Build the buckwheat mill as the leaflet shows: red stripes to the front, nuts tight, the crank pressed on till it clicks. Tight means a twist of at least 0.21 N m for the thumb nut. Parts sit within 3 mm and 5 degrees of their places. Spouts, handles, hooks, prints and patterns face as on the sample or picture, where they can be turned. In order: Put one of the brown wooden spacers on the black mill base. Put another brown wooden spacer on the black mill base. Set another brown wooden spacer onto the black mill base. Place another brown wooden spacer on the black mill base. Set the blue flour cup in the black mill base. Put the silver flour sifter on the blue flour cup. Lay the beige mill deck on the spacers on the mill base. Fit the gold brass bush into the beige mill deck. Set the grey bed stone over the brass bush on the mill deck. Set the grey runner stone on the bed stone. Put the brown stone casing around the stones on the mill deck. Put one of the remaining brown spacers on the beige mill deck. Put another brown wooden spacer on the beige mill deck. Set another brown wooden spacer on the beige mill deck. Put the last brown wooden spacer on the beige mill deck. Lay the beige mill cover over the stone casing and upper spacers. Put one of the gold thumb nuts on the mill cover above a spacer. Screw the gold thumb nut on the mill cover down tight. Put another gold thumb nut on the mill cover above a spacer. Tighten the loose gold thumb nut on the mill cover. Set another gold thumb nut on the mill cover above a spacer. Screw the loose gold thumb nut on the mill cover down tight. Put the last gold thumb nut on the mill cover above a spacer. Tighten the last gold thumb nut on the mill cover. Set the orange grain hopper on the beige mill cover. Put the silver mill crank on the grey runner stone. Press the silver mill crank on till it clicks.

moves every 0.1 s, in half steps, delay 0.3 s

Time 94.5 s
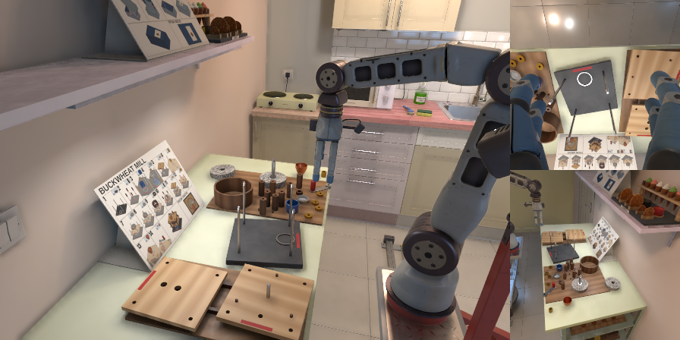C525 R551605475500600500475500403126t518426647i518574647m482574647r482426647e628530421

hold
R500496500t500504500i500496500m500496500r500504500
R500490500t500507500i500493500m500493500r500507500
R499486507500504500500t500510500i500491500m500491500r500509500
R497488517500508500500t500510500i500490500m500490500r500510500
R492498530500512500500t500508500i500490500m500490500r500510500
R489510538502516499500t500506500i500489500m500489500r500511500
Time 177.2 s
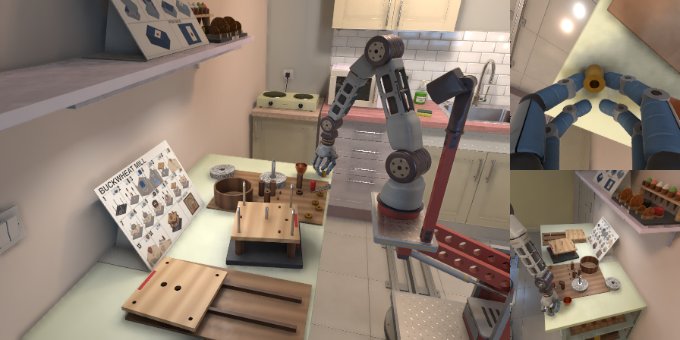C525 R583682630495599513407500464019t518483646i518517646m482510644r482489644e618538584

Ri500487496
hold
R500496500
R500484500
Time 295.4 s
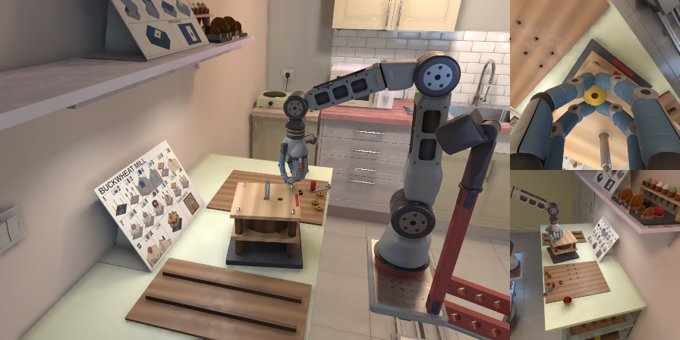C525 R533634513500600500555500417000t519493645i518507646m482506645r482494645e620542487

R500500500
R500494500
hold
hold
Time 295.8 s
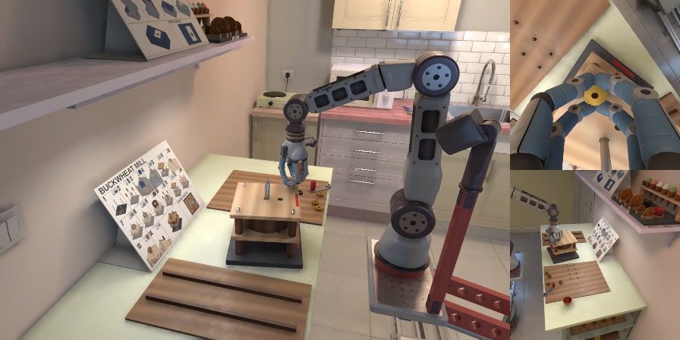C525 R533637513500600500555500417000t519493645i518507646m482506645r482494645e619542487

hold
hold
R500494500
R500490500
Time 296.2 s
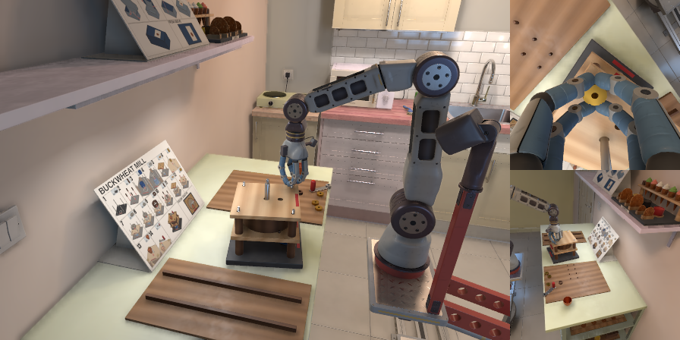C525 R533636513500600500555500417000t519493645i518507646m482506645r482494645e619542487

hold
hold
hold
hold
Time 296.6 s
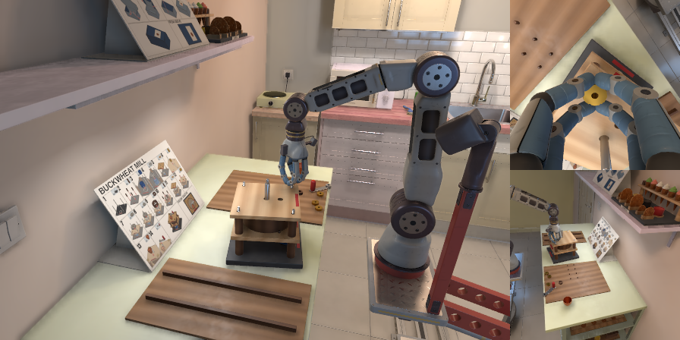C525 R533635513500600500555500417000t519493645i518507646m482506645r482494645e620542487

R500504500
R500506500
R500508500
R502510499
R502510499
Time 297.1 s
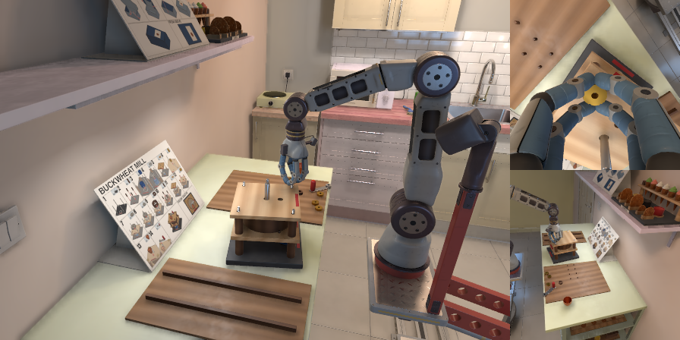C525 R533635513500600500555500417000t519493645i518507646m482506645r482494645e620542487

R500510500
R500510500
R500508500
hold
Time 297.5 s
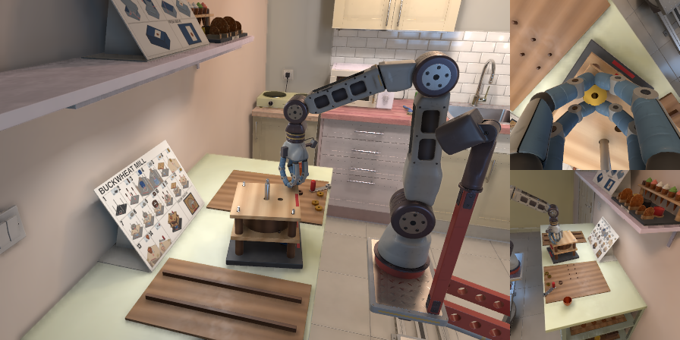C525 R533637513500600500555500417000t519493645i518507646m482506645r482494645e619542487

hold
R500500500500550500500t499507497i500489495m500491496r500510496
R500502500500600500500m500490496
R500502500500624500500
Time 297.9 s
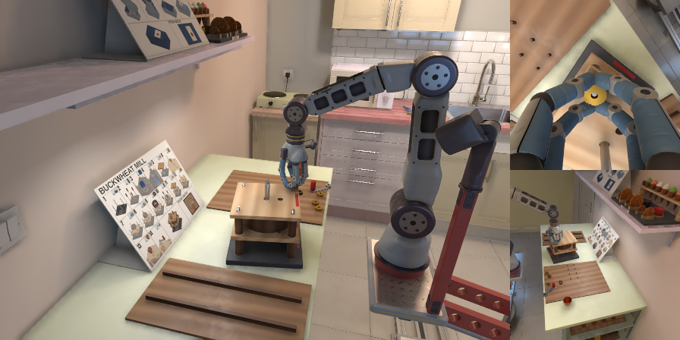C525 R533638513500600500555500417000t519493645i518506645m482505645r482495645e619542487

R500502500500626500500t500509496i500487494m500488494r500513494
R500502500500628500500t500511495i500485492m500486493r500515493
R500500500500628500500t499512494i500483491m500484491r500517491
R502500499500628500500
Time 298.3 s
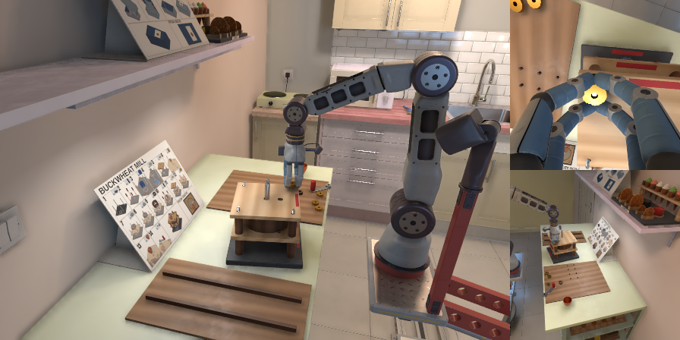C525 R533638513500600500493500400000t519493646i518506645m482505645r482494645e618542487

R502500499500628500500m500484492r500516492
R502500499498626501500
R501500497500626500500
R501500497500628500500
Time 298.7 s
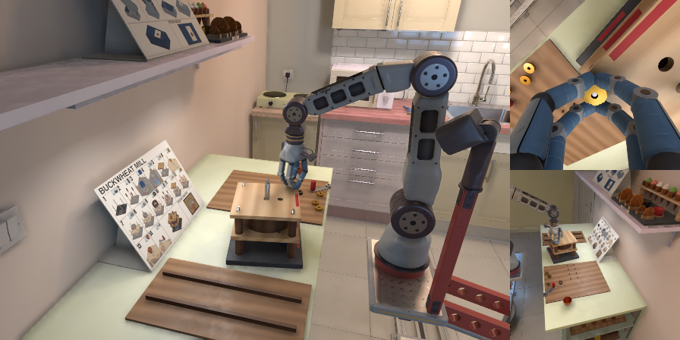C525 R533639513501600500417501444000t519494645i518506645m482505645r482496645e618542487

R501500497500628500500
R501500497501628502500
R499500498500628500500
R499500498500626500500
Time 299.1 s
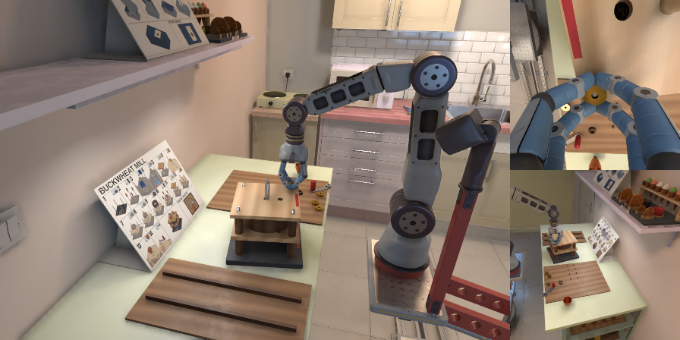C525 R533639513501600500404501529000t519494645i518506645m482505645r482496645e618542487

R499500498500626500500
R499500498501628502500
R499500498500628500500
R499500498500628500500
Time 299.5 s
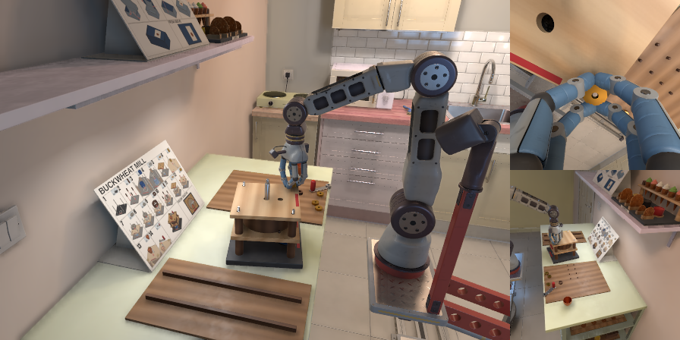C525 R534639513501600500462500593000t519494645i518506645m482505645r482496645e618542487

R499500498500628500500
R499500498501626502500
R499500498500626500500
R499500498500628500500t499506497i500489495m500490495r500508496
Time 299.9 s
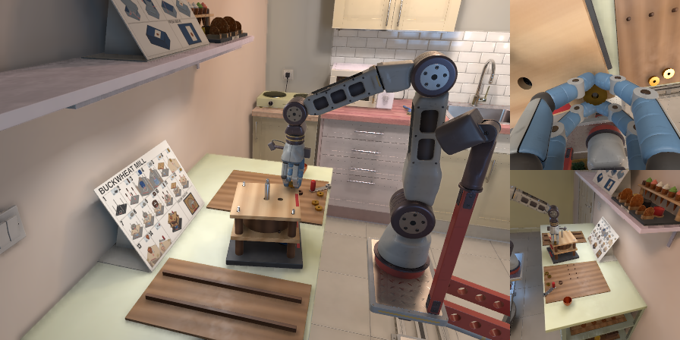C525 R533639513501600500549500587000t519494645i518506645m482505645r482496645e618542487

R500500500500620500500t499496500i500502499m500503499r500496500
R500500500500578500500t499490501i500510501m500511501r500488502
R499500498500532500500t500489501i500512501m500512501r500487501
Rt500490501i500512502m500512502r500487502
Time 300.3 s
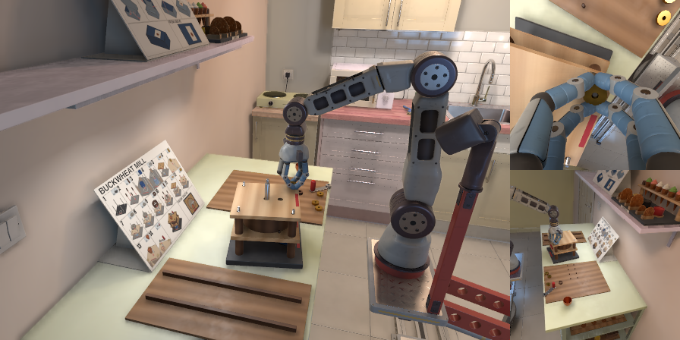C525 R533639513500600500599500517000t519493645i518506645m482506645r482495645e618542487

Rt500496500i500508501m500505501r500493501
R500500500500492500500t500501500i500502500m500501500r500499500
R500500500500450500500t500502500i500499500m500499500r500501500
R498500501500404500500i500498500
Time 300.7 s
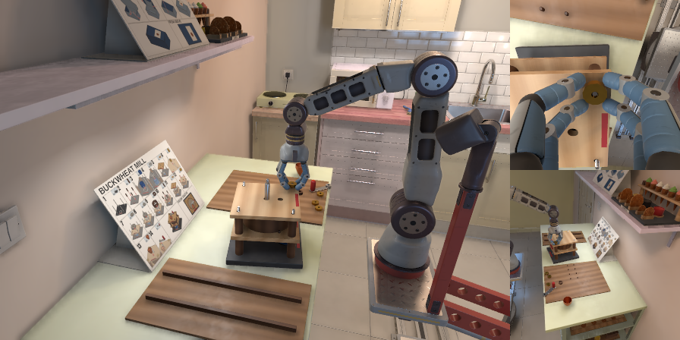C525 R533639513500600500600500493022t519481646i518518647m482518646r482482646e618542487

R498500501500378500500i500498500
R500500500500374500500
R500500500500372500500
R500500500500372500500
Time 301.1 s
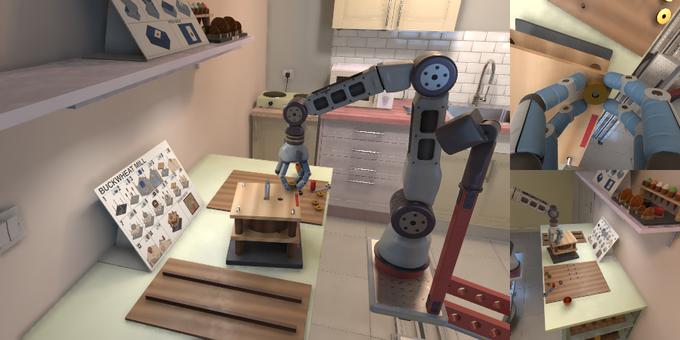C525 R533639513500600500593500536020t518483646i518519647m482518646r482482647e618542487

R500500500500372500500
R500500500500374500500
R500500500500374500500
R500500500500372500500
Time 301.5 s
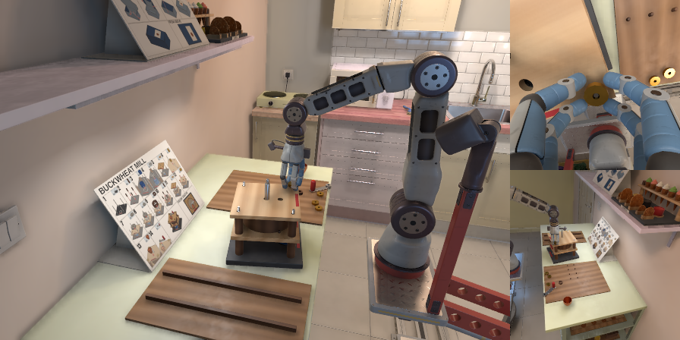C525 R533639513500600500530500595019t518483646i518518646m482518646r482482647e618542487

R500500500500372500500
R500500500499372498500
R500500500499372498500
R500500500500372500500
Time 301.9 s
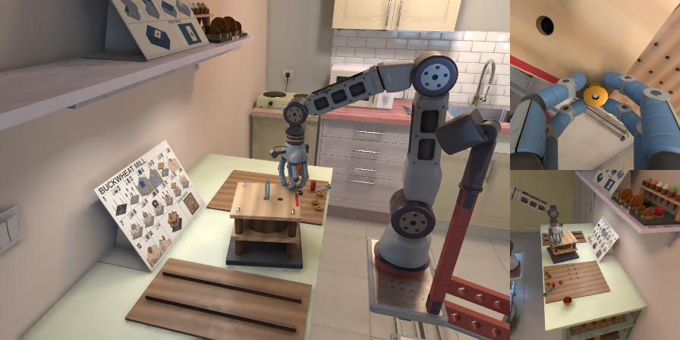C525 R533639513500600500444500583019t518483646i518518646m482518646r482482647e618542487

R501500502500374500500
R500500500500374500500
R500500500500372500500
R500500500500372500500
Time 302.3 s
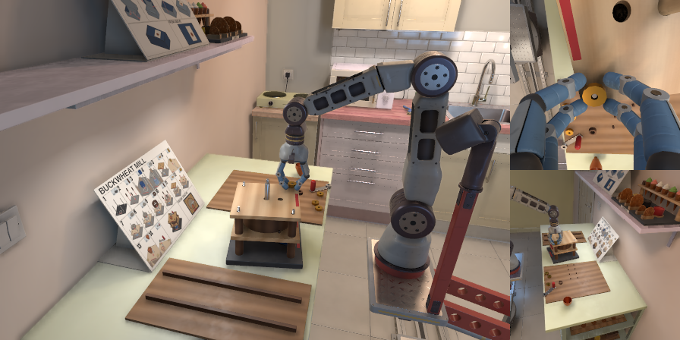C525 R533639513500600500400500508019t518483646i518518646m482518646r482482647e618542487

R500500500500374500500
R500500500500374500500
R500500500500372500500
R500500500500372500500
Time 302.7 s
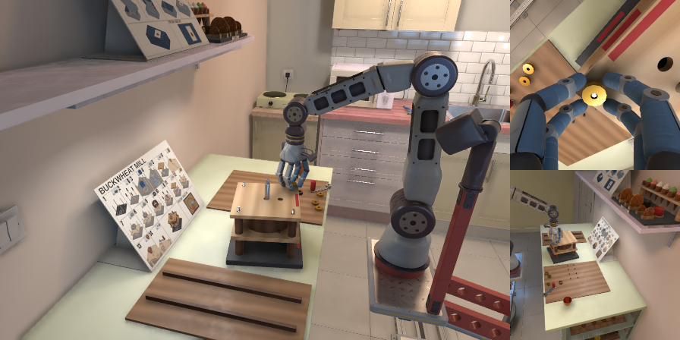C525 R533639513500600500431500427019t518483646i518518646m482518646r482482647e618542487

R500500500500372500500
R500500500500372500500t500501500i500499500m500499500r500502500
R500500500502372499500t500505500i500495500m500495500r500505500
R500500500500382500500
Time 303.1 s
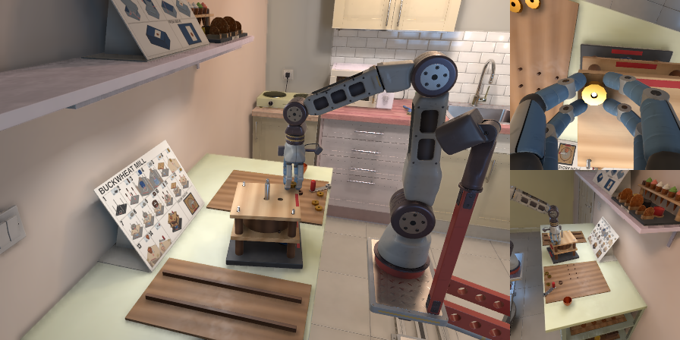C525 R533639513500600500514500401019t518483646i518518646m482518646r482482647e618542487

R500500500500424500500t500505500i500495500m500495500r500505500
R500500500500468500500t500499500i500495500m500495500r500505500
Ri500495500m500495500r500505500
Ri500495500m500495500r500505500
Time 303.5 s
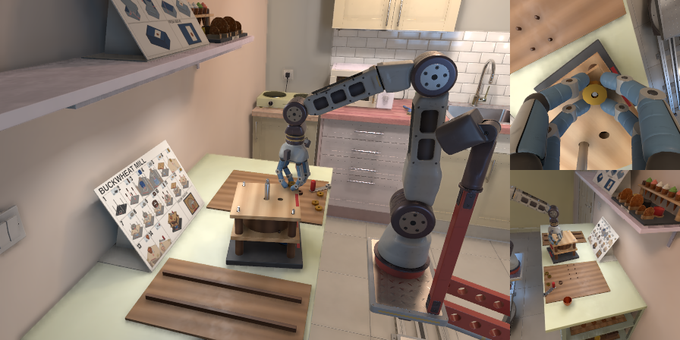C525 R533639513500600500583499445011t519487646i518514647m482514646r482486647e618542487

R500500500500510500500i500500499m500495500r500505500
R500502500500550500500t500503499i500494498m500495498r500505498
R498502501500596500500t500509497i500487494m500489494r500512494
R500500500500622500500t500513494i500481491m500483490r500517490
